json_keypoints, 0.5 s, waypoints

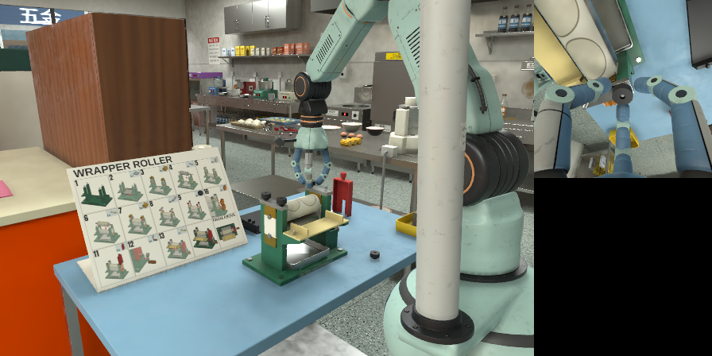R 442 -84 198, -1 0 -100, 61 -79 0, 32, tips 0 -24 147, 21 12 147, -20 12 147. Base. Camera -285 672 501, 74 -61 -27, -64 -77 0
{"arm": {"points": [442.3, -83.5, 318.2, 425.7, -63.1, 198.3, 457.3, -104.1, 198.1], "thumb": [0.0, -24.3, 146.6], "index": [20.6, 11.8, 146.7], "middle": [-20.5, 11.8, 146.7]}, "base": [0.0, 0.0, 0.000]}

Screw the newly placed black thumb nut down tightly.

{"arm": {"points": [442.3, -84.3, 318.2, 415.9, -89.6, 198.5, 466.6, -79.5, 198.0], "index": [20.0, 12.1, 147.1], "middle": [-20.5, 11.1, 147.0]}, "base": [-0.1, 0.1, 0.000]}
